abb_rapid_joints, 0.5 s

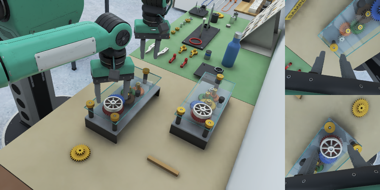R joints 96 40 -92 112 -85 91 -67, 523 -147 134, 0 -1 -100, -65 -76 1, 70. L joints 97 30 -87 109 97 -95 28, 516 73 170, 1 1 -100, -78 -62 -1, 35. Torso joints 505. Base. Camera 843 -570 605, -35 67 -65, 85 52 9
T_ROB_R: MoveAbsJ [96.4,40.0,-91.6,112.3,-84.6,90.8,-67.2], vmax, fine, tool0;
T_ROB_R: g_MoveTo 70.0;
T_ROB_L: MoveAbsJ [96.8,29.8,-86.5,109.0,97.2,-94.7,28.1], vmax, fine, tool0;
T_ROB_L: g_MoveTo 35.3;
Set_torso [504.7];
Set_base [0.0,0.0,0.0];

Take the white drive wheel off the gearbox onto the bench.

T_ROB_R: MoveAbsJ [96.4,40.1,-91.5,112.3,-84.5,90.8,-67.3], vmax, fine, tool0;
T_ROB_L: MoveAbsJ [93.0,29.2,-87.8,109.7,93.3,-92.9,11.2], vmax, fine, tool0;
Set_base [0.1,-0.2,0.0];
